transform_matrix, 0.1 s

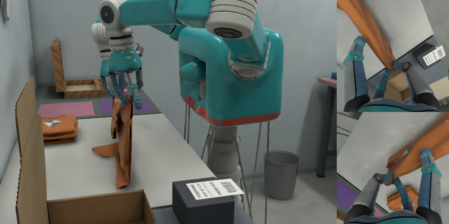R 391 -22 179, -16 0 -99, 99 1 -16, 0, tips 0 -6 124, 76 0 122, 0 8 123, -75 0 122. L 396 305 248, -10 0 -100, -98 -15 10, 0, tips 0 5 123, 75 0 122, 0 -8 126, -75 0 122. Base. Camera 522 1218 484, -23 -93 -28, -97 24 0
right matrix: -0.013 0.987 -0.157 0.391 1.000 0.013 -0.002 -0.022 0.001 -0.157 -0.988 0.179; gripper: 0.000; thumb: 0.000 -0.006 0.124; index: 0.076 0.000 0.122; middle: 0.000 0.008 0.123; ring: -0.075 0.000 0.122
left matrix: 0.151 -0.984 -0.097 0.396 -0.988 -0.152 0.003 0.305 -0.017 0.096 -0.995 0.248; gripper: 0.000; thumb: 0.000 0.005 0.123; index: 0.075 0.000 0.122; middle: 0.000 -0.008 0.126; ring: -0.075 0.000 0.122
base: 0.000 0.000 0.000

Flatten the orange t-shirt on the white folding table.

right thumb: 0.000 0.023 0.100; middle: 0.000 -0.029 0.089
left thumb: 0.000 -0.024 0.099; index: 0.076 0.000 0.122; middle: 0.000 0.035 0.084; ring: -0.076 0.000 0.122
